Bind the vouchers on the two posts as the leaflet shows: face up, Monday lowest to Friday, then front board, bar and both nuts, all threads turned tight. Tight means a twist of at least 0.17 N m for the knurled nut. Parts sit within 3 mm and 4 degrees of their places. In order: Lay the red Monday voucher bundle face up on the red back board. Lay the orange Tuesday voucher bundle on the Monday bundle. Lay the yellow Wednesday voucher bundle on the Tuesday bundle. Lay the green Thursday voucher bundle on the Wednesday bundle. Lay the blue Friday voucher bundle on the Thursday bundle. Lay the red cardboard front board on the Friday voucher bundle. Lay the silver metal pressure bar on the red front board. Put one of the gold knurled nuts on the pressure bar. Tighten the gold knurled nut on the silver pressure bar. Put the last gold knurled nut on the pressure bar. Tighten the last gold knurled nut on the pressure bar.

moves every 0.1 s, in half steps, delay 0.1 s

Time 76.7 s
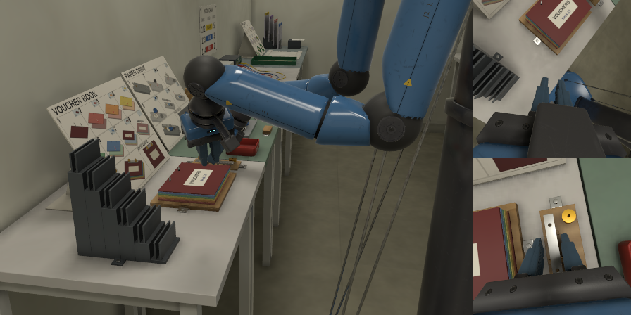C520 R481629598451587510519500598032e569554544 L485589489498585553593482531015e562553436

hold
hold
R500498500500500500468
hold
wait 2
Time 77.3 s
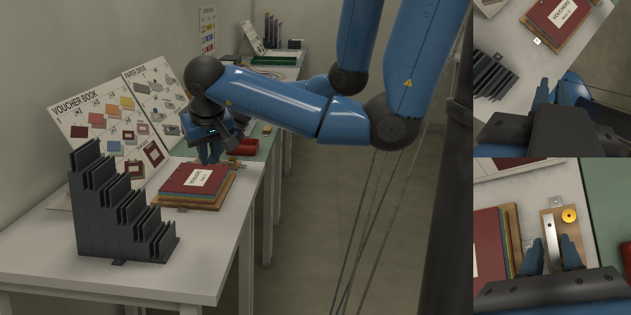C520 R481630598451587510519500598032e569554544 L485589489498585553593482531015e562553436

hold
hold
R501498501
R500490500
R499480499
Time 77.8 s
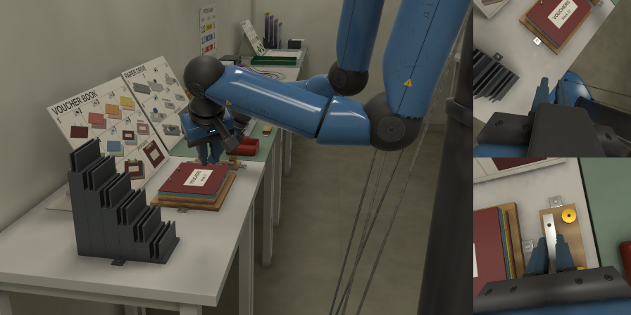C520 R481629598451587510519500598017e569554544 L485589489498585553593482531015e562553436

R497470494500494500500
R493464487500486500500
R488468476500478500500
R484476469500472500500
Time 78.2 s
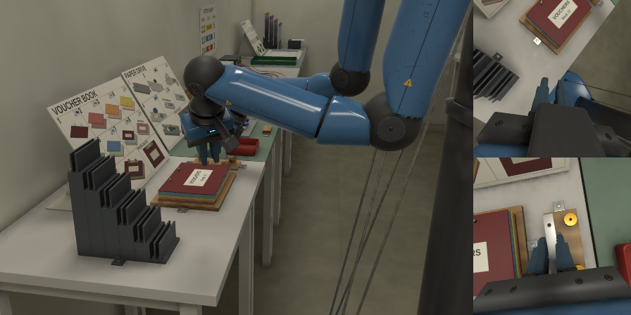C520 R480624596451587507514500599017e570554544 L485589489498585553593482531015e562553436

R481484466497466500500
R478488463497462500500
R478490463500462500500
R482492462500462500500
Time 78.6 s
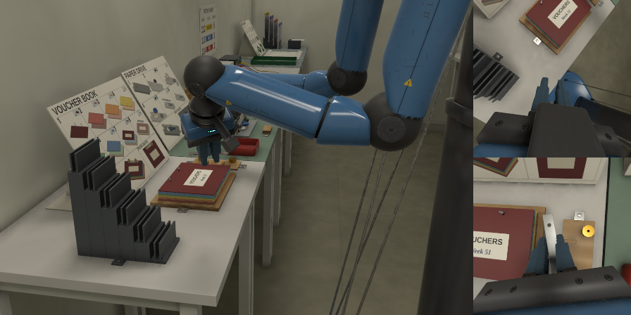C520 R476620589451587494489500599017e568554545 L485589489498585553593482531015e562553436

R482492462500462500500
R482492462500462500500
R484492460499462501500
R484494460499462501500
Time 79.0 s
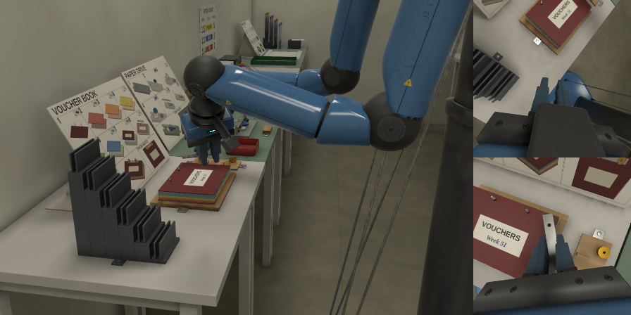C520 R472618581454587481461500592017e564554547 L485589489498585553593482531015e562553436

R485494462500464500500
R485494464500464500500
R486496463499462499500
R486496463499462499500
